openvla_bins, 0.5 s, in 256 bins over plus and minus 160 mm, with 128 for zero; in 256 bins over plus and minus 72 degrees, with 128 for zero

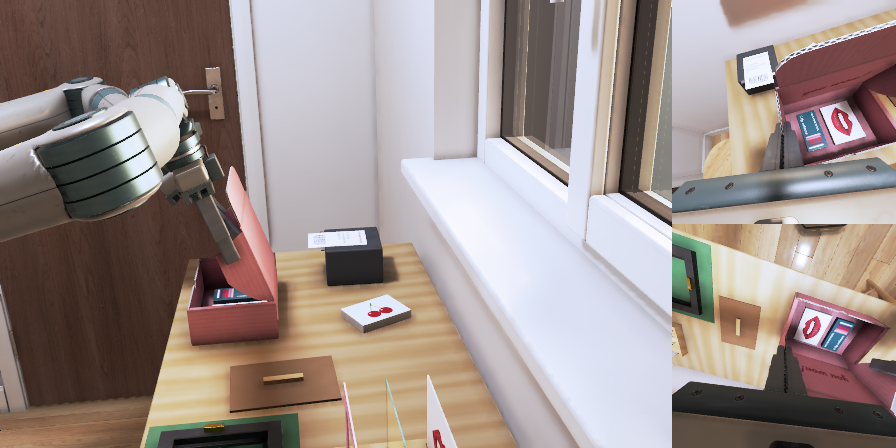R -170 48 1139, 36 87 35, -23 -28 93, 2. L -195 16 1347, 63 72 28, -5 39 -92, 2. Base. Camera 1352, -5 -94 -35

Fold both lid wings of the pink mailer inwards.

113 143 135 136 145 109 0 122 145 129 125 128 100 1 128 128 128
